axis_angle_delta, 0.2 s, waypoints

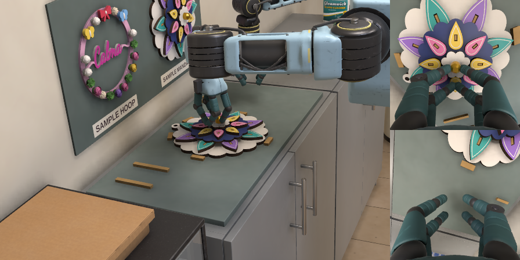R 475 -216 96, 0 0 -100, 93 38 0, 27, tips 18 -21 131, 19 21 131, -19 21 131, -19 -21 131. L 488 19 71, 0 0 -100, -92 40 0, 13, tips 18 15 130, 19 -14 131, -19 -5 129, -19 5 129. Base. Camera -179 1299 747, 44 -78 -44, -89 -45 -9

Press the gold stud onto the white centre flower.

right position: 0.0 0.0 0.0; rotation: -1.00 -0.08 0.03 0.1; gripper: 2.7; thumb: 0.0 0.0 0.0; index: 0.0 0.0 0.0; middle: 0.0 0.0 0.0; ring: 0.0 0.0 0.0
left position: 0.0 0.0 -0.6; rotation: 0.74 0.03 -0.68 0.1; gripper: 0.0; thumb: 0.0 -3.1 -2.0; index: 0.0 4.5 -3.9; middle: 0.0 3.8 -3.6; ring: 0.0 -3.8 -3.5
base: 0.0 0.0 0.0
